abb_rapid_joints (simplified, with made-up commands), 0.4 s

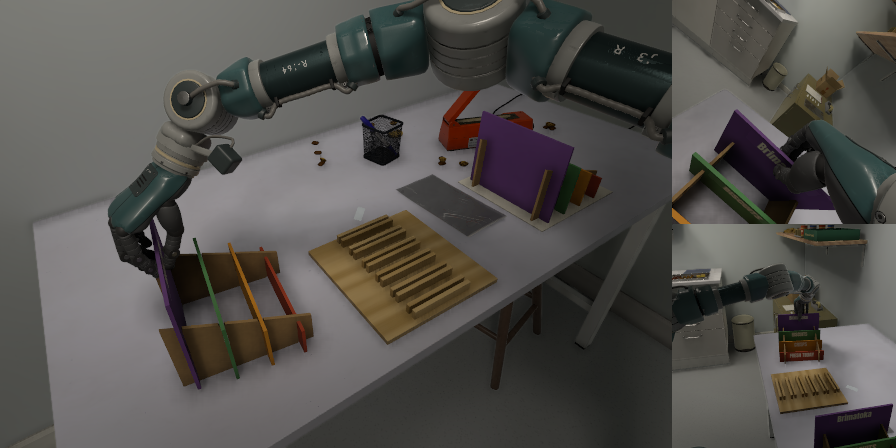R joints 102 23 -124 55 -31 45 126, 707 -64 159, 2 4 -100, 48 88 4, 0, tips 15 38 124, 21 55 125, 4 53 125, -12 50 121, -28 50 110. Torso joints 629. Base. Camera 293 201 544, 37 -70 -61, -89 -45 -4
MoveAbsJ [101.7,22.9,-123.5,54.8,-31.3,45.2,125.9], v10, fine, tool0;
g_MoveTo 0.3;
Set_thumb [15.4,38.4,123.9];
Set_index [21.0,54.6,125.4];
Set_middle [4.4,52.7,125.4];
Set_ring [-12.0,49.8,121.4];
Set_little [-27.8,50.5,109.7];
Set_torso [629.2];
Set_base [0.0,0.0,0.0];

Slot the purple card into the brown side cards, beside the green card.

MoveAbsJ [99.9,22.8,-123.3,54.3,-31.4,44.1,124.9], v40, fine, tool0;
g_MoveTo 0.0;
Set_thumb [15.5,49.4,120.0];
Set_index [20.5,46.3,122.4];
Set_middle [4.5,50.6,124.5];
Set_ring [-12.5,48.8,121.3];
Set_little [-27.6,51.2,109.6];
